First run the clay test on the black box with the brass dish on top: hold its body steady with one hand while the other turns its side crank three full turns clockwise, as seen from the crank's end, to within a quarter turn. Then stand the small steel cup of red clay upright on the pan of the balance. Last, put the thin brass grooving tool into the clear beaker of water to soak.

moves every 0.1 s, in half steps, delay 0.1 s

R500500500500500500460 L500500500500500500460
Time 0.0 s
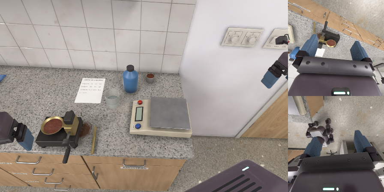C548 R624596358500600499598500521094e675560289 L419608300500600499402500478094e409550214

R497504501502498501460 L502502501501498498460
R495512502505492504460 L504506502501492494460
R490528507507484510500 L505512504501484487500
R486544511511478514460 L508518508503474479460
R480560515518468519460 L512524512504464471500
R473572517523462523460e545656533 L513528515504456467500
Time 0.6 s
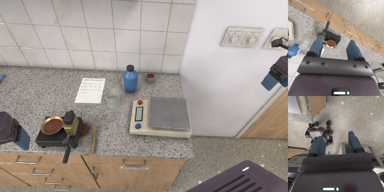C548 R621603359493600505594505533051e681575292 L420611301511599501407510465054e408552214

R466582518526456526464e531650524 L516530518503450462500
R453584517526454526500e518626514 L515534520505446459500
R433576512526454526500e505606518 L516536518507442455500
R413564510524458524500e491584531 L515538520506440452500
R396550507519464521500 L515536522505440454500e486528483
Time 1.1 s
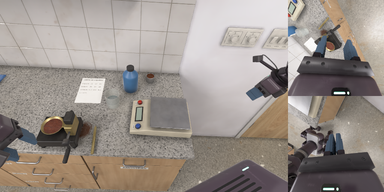C548 R609623363466592518572513569006e685606298 L425619305540590518442540429050e407554213

R382530501515474515500 L512536523506442457500e479540478
R373514495510482511500 L511534520506444457500e479542478
R366502492509486510500e432556595 L511532520506446457500e483538479
R364500491507488510500e416560603 L511532520505448459500e485538480
R377498492504490506500e416548592 L509530519505454463500e488536484
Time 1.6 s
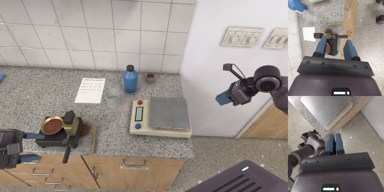C548 R578629363451585520555512583006e671620319 L428628310555569547501555417050e402564208

R398496494505492504500 L504524515505460469500e486538481
R414496493505494504500 L504518511503464473500e487542479
R415498494504494506500 L504518511502466475500e486548481
R410502496502494505500 L505524513503466473500e488550482
R408500497502492505500 L504524515503464473500e490552483
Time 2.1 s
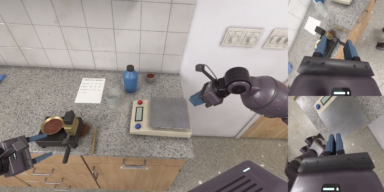C548 R552629361447582519548511587006e652627335 L429634314551553567543552426050e399575204

R407496492504492506500 L504522511503464473500e491554481
R406496491504492506500 L502520510504464471500e493556482
R400498493505492504500 L503524512504462471500e493558486
R402500494505492504500 L501526512502462470500
R424498495505494504500 L502520510502472477500
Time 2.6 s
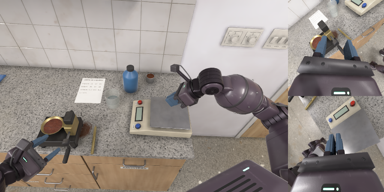C548 R528628359442580518542510590006e630630346 L430640318538539584576539448050e397589200

R452498494503496503500 L502512505502482486500
R470498498 L501508503502486490500
R472500499501498503500 L501508503501488492500
R470500498501498503500 L500508504500488491500
R470500498501496503500 L498510504499488493500e497498507
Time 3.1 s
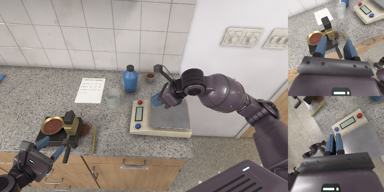C548 R516628359440578518539509592006e621631349 L430643319528534590587530461050e397596199

R470500498 L499510502500486491500e495482515
R470500498502498501500 L501506503502488490500e494474519
R470500498502498501500 L502504505502490490500e493476521
R466498498501496503500 L502508505502488490500e492476527
R427498497503494503500 L501522507502476481500e486458557
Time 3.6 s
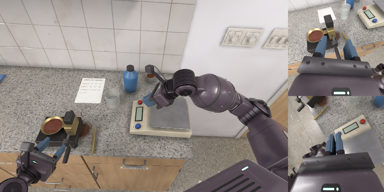C548 R508628358439577517536508593006e614631351 L430644320521531593593523471050e395591204

R382498494506490507500 L500536511504462471500e480444600
R352498490508488508500 L499550513505460469500e480448631
R348498488508488508500 L498558510502466475500
R346496487508488508500 L500556504503478484500
R344498488508488508500 L499552502501488492500e495506587
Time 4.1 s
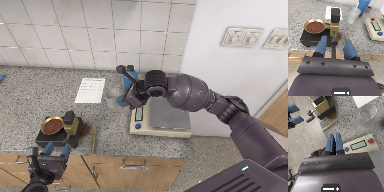C548 R477628356433573515527505596006e584629351 L431655322501526596600502498050e391581233

R347502490508488508500 L499540502e496514553
R358506490506490507500 L499526502e497512527
R377512492506492507500 L502510501500500500500
R394522493504492506500 L500504500
R420526498502494505500
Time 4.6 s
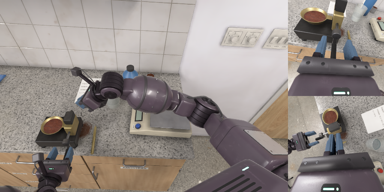C548 R442630354428568513518501598006e556625343 L431663322498526597600500502050e391584241

R443524501
R466520503
R482516501502500501500
R493512501
hold
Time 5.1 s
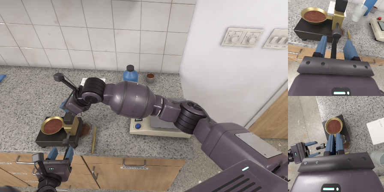C548 R431635354427567512516500599006e548625339 L431663322498526597600500502050e391584241

hold
hold
R496504500 L500506500
R490510502 L500514500500500500488
R484522502500498500500e494502493 L502526501e497518521
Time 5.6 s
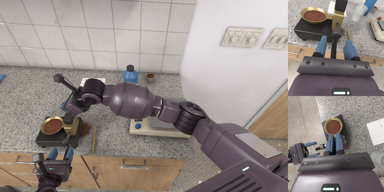C548 R430636354427567512516500599006e548625338 L431664322498526597600500502050e391584242

R483528504e487508490 L501534503e496526524
R488532503e490514489 L501542503500498500500e496532529
R493530501e495516491 L500542504e498532530
R498528499e501514494 L501540503e500530526
R500524500 L501532503e499524522
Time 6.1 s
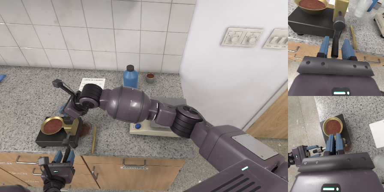C548 R427643354427567511515500599006e546628336 L431674323498526597600500503038e390592249

R500522500 L501522503e498518510
R500522500 L501514503e498512504
R499526502 L497508503
R500528504 L497504503
hold
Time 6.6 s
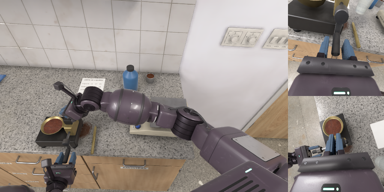C548 R427644354425565511514499599006e546629335 L431677323497525597600500503038e390595251

R499530506
hold
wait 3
L496498505
hold
L498498505
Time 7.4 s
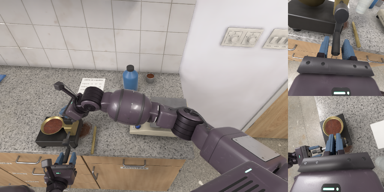C548 R427644354425565511514499599006e546629335 L431677323497526597600500503038e390595251

hold
hold
L497500503498500499497
hold
Le498500490
hold
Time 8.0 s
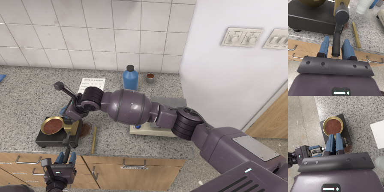C548 R427644354425565511514499599006e546630335 L431677324498526596600500503038e390594250

hold
L498500504500500500497
hold
L497502501500500500497
L497502501
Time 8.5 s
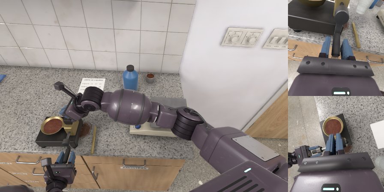C548 R427644354425565511515499599006e546630336 L431677324497526596600500503029e390595250

L497502501500500500497
hold
L498502504500500500497
hold
L498502504500500500497
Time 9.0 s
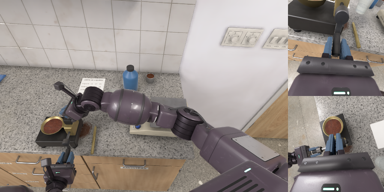C548 R427644354425565511515499599006e546630336 L431677323497526596600500503023e390595250

hold
L498502504500500500497
L499504502
L498506504
hold
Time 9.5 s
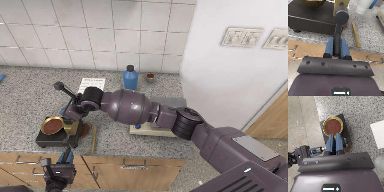C548 R427644354425565511515499599006e546629336 L431676324498526597600500502019e390595250

hold
L481504503
L462500501e496494465
L445480500
L443456501500498500497
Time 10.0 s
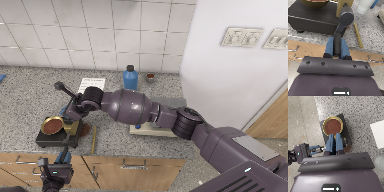C548 R427644354425565511515499599006e546629336 L426675323498526596600500501018e389593244

L456434500
L473420501501498498507
L501416503
L523420502
L545436502
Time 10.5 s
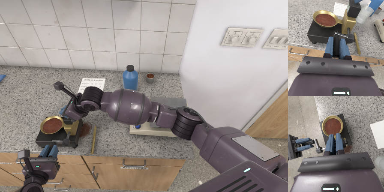C548 R427644354425565511514499599006e546629336 L422657323498528596600501502018e391583227

L559454504
L568480504
L570508505
L568538504
L555560504
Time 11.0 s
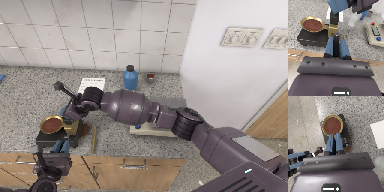C548 R427644354425565511514499599006e546629335 L437653324498526596600501502018e390585234

L535578504e495546592
L514588504
L488586503
L469582502
L454564501
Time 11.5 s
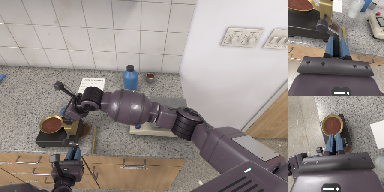C548 R427644354425565511515499599006e546629335 L439671324498525597600501502019e390595249

L441550500
L432524501
L429496502
L434464502
L447442501
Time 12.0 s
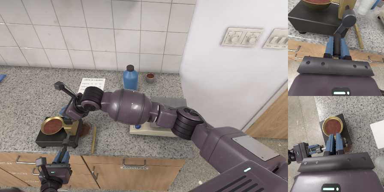C548 R427644354425565511515499599006e546630336 L424674323498527596600500502018e389592241

L467424501
L488418501
L516420503
L536430503
L555450504
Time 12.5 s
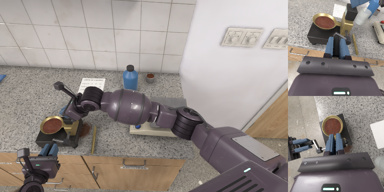C548 R427644354425565511515499599006e546629336 L423655323498527596600501502018e391582226

L566470505
L570500505
L568530504
L559556504e490540592
L542576503
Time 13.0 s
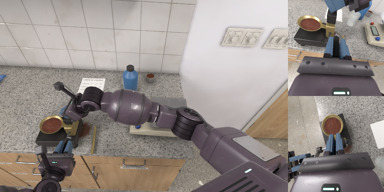C548 R427644354425565511515499599006e546629335 L439655324498526597600501502018e390586237

L520588504
L497590503500500500507
L473586501498500499507
L455572502e500526520
L443556501
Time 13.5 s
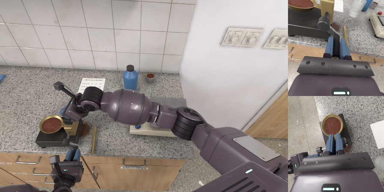C548 R427644354425565511514499599006e546629335 L437673324498525597600501502018e389596249

L434536502
L429508502
L429478502
L443448501
L460430502
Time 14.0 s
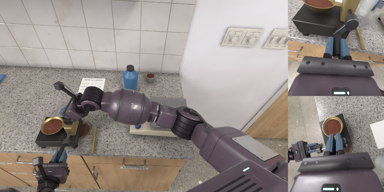C548 R427644354425565511515499599006e546630336 L422671323498527596600501502018e389590239

L484420502
L507420503501500498500
L531428503
L549444504
L564466504
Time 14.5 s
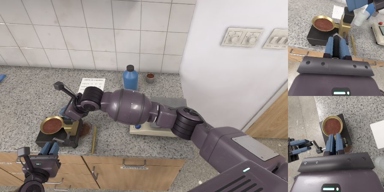C548 R427644354425565511515499599006e546630336 L425653324498527596600501502018e391582226

L571490503
L571522503
L566550505e493536586
L547572503499500497507
L529584504498500499507
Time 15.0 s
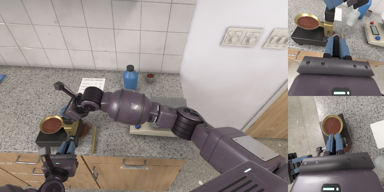C548 R427644354425565511515499599006e546629335 L440657324497525597600501502018e390588240

L503592503
L481590503
L460578502
L447562501
L445540502
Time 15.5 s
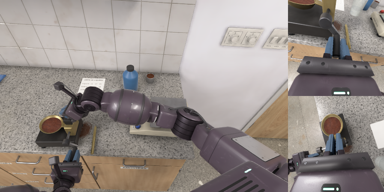C548 R428644354425565511515499599006e546630335 L436675324497525597600501502018e389597248

L451520502e499490487
L466510503
L481504503
L492504503499500497500
hold
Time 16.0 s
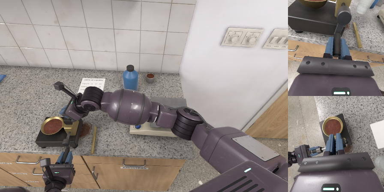C548 R427644354425565511515499599006e546629336 L430677323498526597600501502018e389596247

hold
L495504502498500499527
hold
hold
hold
hold
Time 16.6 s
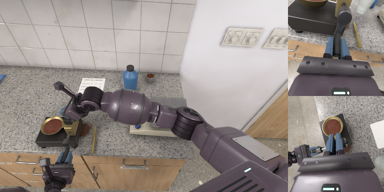C548 R427644354425565511515499599006e546629335 L429676324497526597600501502030e389596246

hold
L497504501501500498505
R500524504 L498500499
R503514503 L498494495
R509498504 L499482487
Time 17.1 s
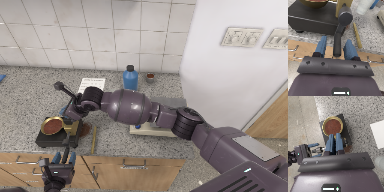C548 R428644354425566511515499599006e546629336 L429676323498526597600500502050e389595245

R515480505 L501470478
R529462508498504499500 L503458473497504501500
R542454514497506497500 L505456469497506503500
R534474513497506497500 L504472480
hold
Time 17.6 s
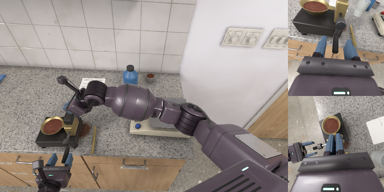C548 R434636356427568513518500598006e552626340 L430667317500527596600501500050e390588234

L499506502e498508495
Le497510488
hold
hold
Le497506492
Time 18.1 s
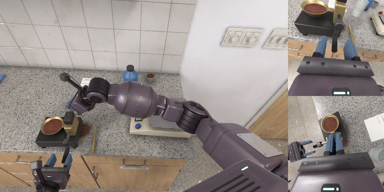C548 R435636356428568513518501598006e552627340 L430666317500527596600501500050e389589232

hold
hold
Le499508497
hold
Le499506493
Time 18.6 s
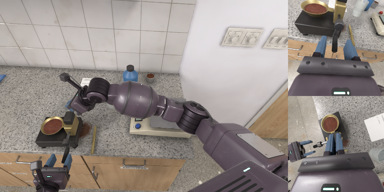C548 R435637357428568513518501598006e552627340 L430667317500527596600501500050e389590230

hold
Le500510489
hold
Le499510487
hold
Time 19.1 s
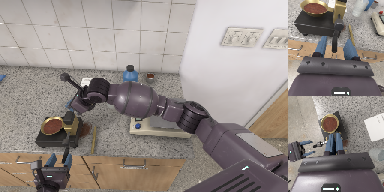C548 R435637356428568513518501598006e552627340 L430667317500527596600501500050e389592228

hold
Le500508491
Re501500503
Re500500504 Le499510487
hold
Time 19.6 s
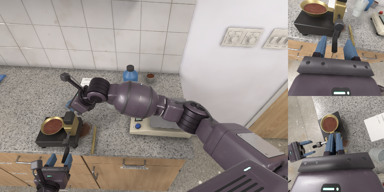C548 R435636356428568513518501598006e552627340 L430667317500527596600501500050e389593227

Le502512481
L501498498
Le501514483
Le500516480
Le501520478
